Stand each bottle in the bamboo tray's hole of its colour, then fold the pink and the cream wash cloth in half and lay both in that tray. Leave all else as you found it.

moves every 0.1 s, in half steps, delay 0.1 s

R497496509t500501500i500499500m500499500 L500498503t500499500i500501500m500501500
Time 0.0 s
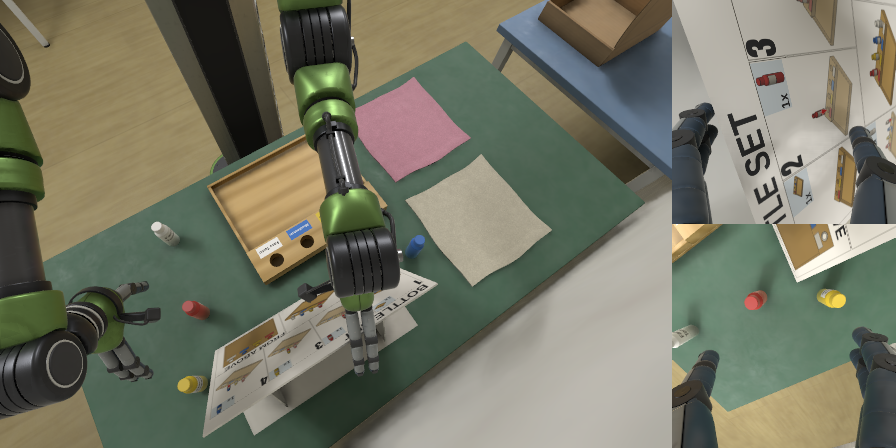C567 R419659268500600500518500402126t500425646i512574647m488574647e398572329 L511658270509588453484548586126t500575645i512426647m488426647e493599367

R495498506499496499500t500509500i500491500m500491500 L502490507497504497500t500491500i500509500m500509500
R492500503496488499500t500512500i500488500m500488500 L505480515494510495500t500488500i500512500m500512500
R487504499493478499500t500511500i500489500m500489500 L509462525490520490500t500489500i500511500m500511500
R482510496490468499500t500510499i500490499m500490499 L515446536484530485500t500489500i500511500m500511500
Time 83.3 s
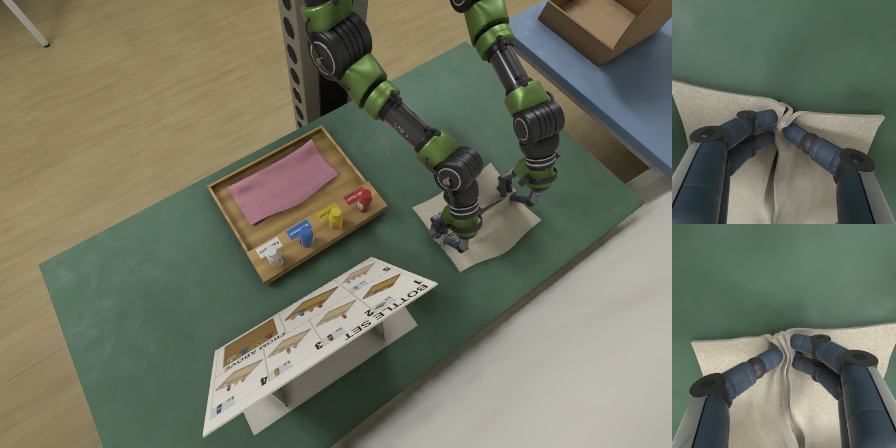C567 R571709330499600501449498586006t500490640i512513644m488513644e503631403 L618708360499600501557501418005t500508641i512486644m488486645e580630452

hold
Ri500488496m500487496 Lt500490496
Rt500510496
Lm500513496
hold
Ri500487496
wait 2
Ri500487495m500486495 Li500512496
R499500498 L499502503
R501492497 L499494503t500489495
R502476499t500511495 L498478501
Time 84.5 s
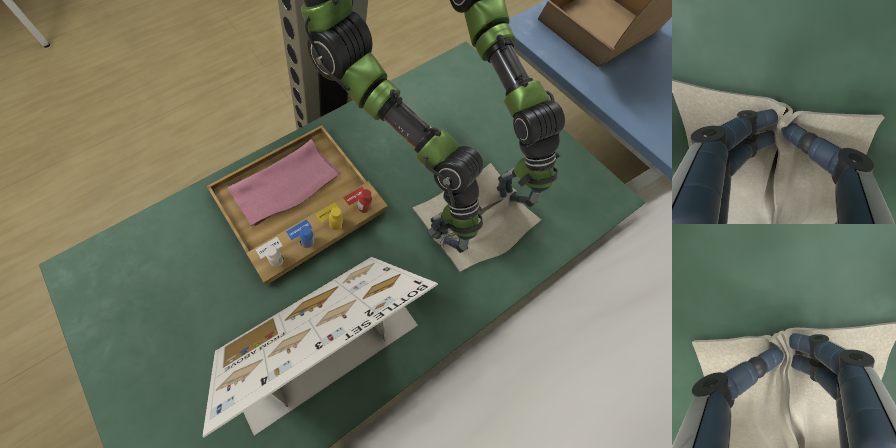C567 R571709330499600502449498586005t500491641i512512645m488513645e503631403 L618708360499600501557502418004t500508641i512486645m488486645e580631453

R502452499 L498456501i500512495m500513495
R499446503 L498448501t500489495
R498460505m500487495 L497460503
R496482506i500488495 L498480505i500512496
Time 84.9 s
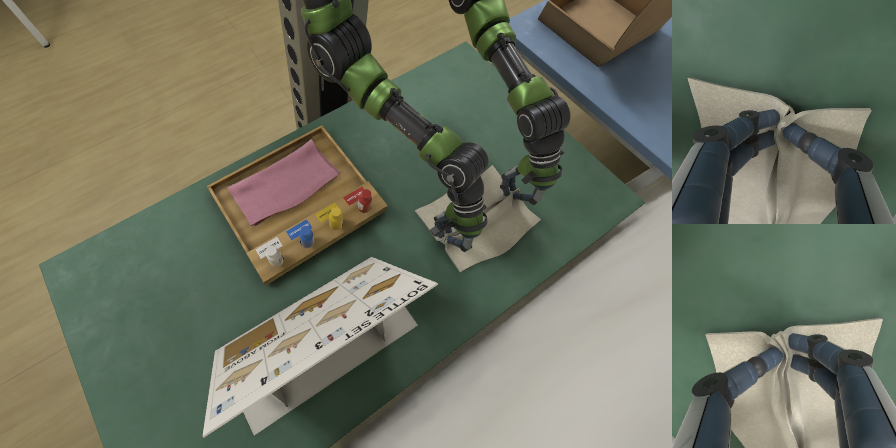C567 R571703329499600501449498586004t500490641i512511645m488512645e502632404 L618703359499600501557502418003t500507641i512488645m488488645e579631454

Rt500512495
Ri500487495
Rm500487495 Lt500488495i500512495m500513495
hold
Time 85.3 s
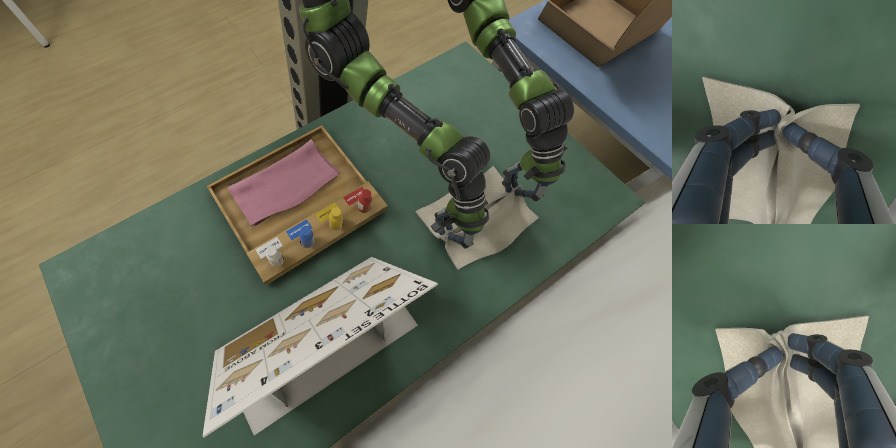C567 R571701330499600501449498586004t500490642i512511645m488512645e501632405 L618701360499600501557502418003t500508641i512488645m488488645e579632454

Rt500513494m500486494
R496496502 Lt500487494
L497496503i500513495
hold
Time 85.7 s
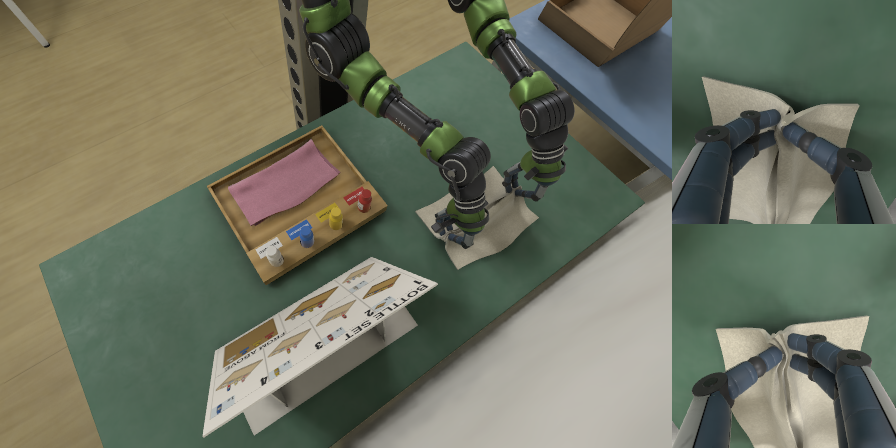C567 R571701330499600501449498586004t500490642i512511645m488511645e501632405 L618701360499600501557502418002t500507642i512488645m488488645e579632455

L499498503
Lm500514495
R499498503
Lm500514494
R499494503 L499496503
R498480501 L499480503t500486493
